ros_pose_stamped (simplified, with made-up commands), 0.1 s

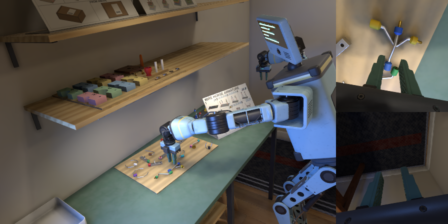R 498 -699 201, 0 -18 -98, 100 6 -1, 32. L 588 502 67, 0 -1 -100, -100 5 0, 26. Base. Camera -243 1422 916, 61 -69 -40, -78 -62 -12
right_pose: {position: {x: 0.4976, y: -0.6993, z: 0.2008}, orientation: {x: 0.683, y: 0.724, z: -0.068, w: 0.061}}
right_gripper: {position: 0.0317}
left_pose: {position: {x: 0.5884, y: 0.5016, z: 0.0667}, orientation: {x: 0.689, y: -0.725, z: 0.003, w: 0.003}}
left_gripper: {position: 0.0258}
base: {forward: 0.0000, left: 0.0000, turn_left: 0.000}

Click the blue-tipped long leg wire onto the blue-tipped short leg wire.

left_pose: {position: {x: 0.5888, y: 0.5006, z: 0.0462}, orientation: {x: 0.657, y: -0.754, z: 0.003, w: 0.003}}
base: {forward: -0.0001, left: -0.0002, turn_left: 0.000}
